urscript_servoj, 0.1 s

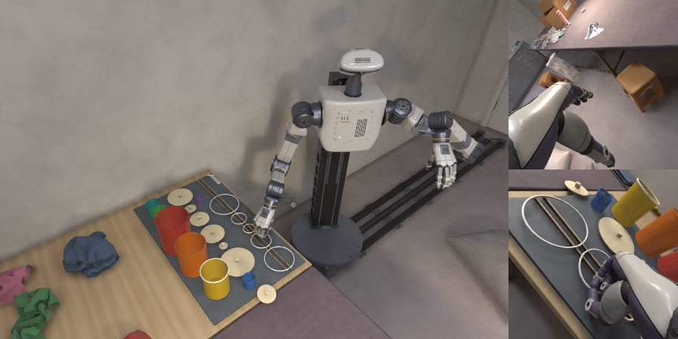R joints -11 14 19 119 3 -78 24, 417 -419 13, 0 0 -100, 82 -57 0, 0, tips 17 39 107, 19 53 109, 6 43 74, -10 40 66, -21 39 60. L joints 55 53 -23 135 64 -113 53, 440 250 342, 0 0 -100, -100 0 0, 96, tips 15 12 123, 21 -106 124, 4 -106 125, -13 -107 122, -28 -104 102. Torso joints 681. Base. Camera 1499 -494 1253, -78 2 -62, 4 100 -2
servoj([-0.1939, 0.2444, 0.3301, 2.0850, 0.0457, -1.3681, 0.4173]) # right
rq_move(255) # right
set_thumb([0.017, 0.039, 0.107]) # right
set_index([0.019, 0.053, 0.109]) # right
set_middle([0.006, 0.043, 0.074]) # right
set_ring([-0.010, 0.040, 0.066]) # right
set_little([-0.021, 0.039, 0.060]) # right
servoj([0.9639, 0.9299, -0.4063, 2.3596, 1.1087, -1.9750, 0.9268]) # left
rq_move(0) # left
set_thumb([0.015, 0.012, 0.123]) # left
set_index([0.021, -0.106, 0.124]) # left
set_middle([0.004, -0.106, 0.125]) # left
set_ring([-0.013, -0.107, 0.122]) # left
set_little([-0.028, -0.104, 0.102]) # left
set_torso([0.681])
set_base([0.000, 0.000, 0.0000])

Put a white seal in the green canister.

set_thumb([0.018, 0.042, 0.104]) # right
set_index([0.020, 0.047, 0.105]) # right
set_middle([0.006, 0.043, 0.072]) # right
set_ring([-0.010, 0.040, 0.064]) # right
set_little([-0.021, 0.039, 0.058]) # right
set_base([0.000, 0.000, 0.0003])
